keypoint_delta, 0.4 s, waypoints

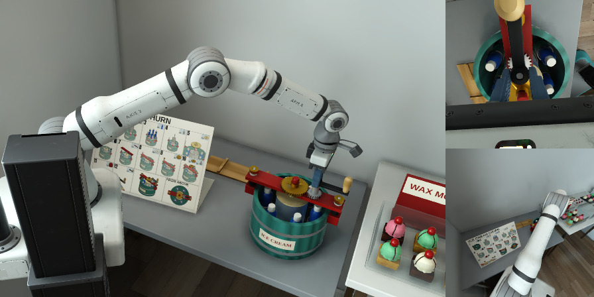R 332 862 1032, 1 100 0, -44 0 -90, 27. Base. Camera 1852, 4 59 80, 100 -6 0

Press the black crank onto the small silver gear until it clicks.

R501496500487500476510500524
